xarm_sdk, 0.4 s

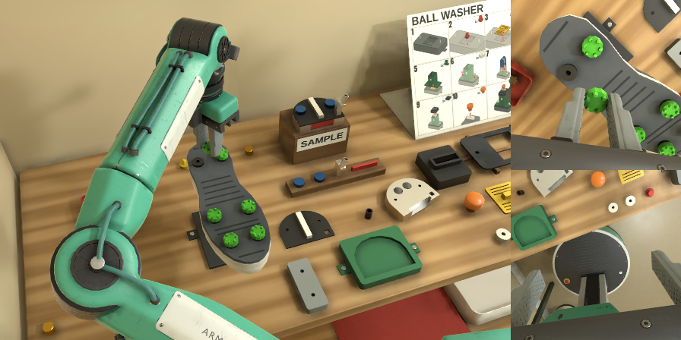R 486 -121 395, 0 0 -100, 0 -100 0, 110. L 572 421 262, -1 -1 -100, -72 -69 1, 23. Base. Camera -136 428 934, 68 -9 -72, -13 -99 0
right.set_servo_cartesian([486.3, -120.6, 394.7, 179.9, 0.1, 0.0])
right.set_gripper_position(850)
left.set_servo_cartesian([571.6, 421.2, 261.5, 179.1, -0.3, -46.2])
left.set_gripper_position(179)
base.move(0.0, 0.0, 0.0)

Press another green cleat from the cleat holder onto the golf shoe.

right.set_servo_cartesian([486.1, -120.7, 394.9, 180.0, 0.1, 0.0])
left.set_servo_cartesian([597.1, 445.0, 260.3, 179.7, -0.1, -40.1])
left.set_gripper_position(1)
base.move(0.0, 0.1, 0.0)
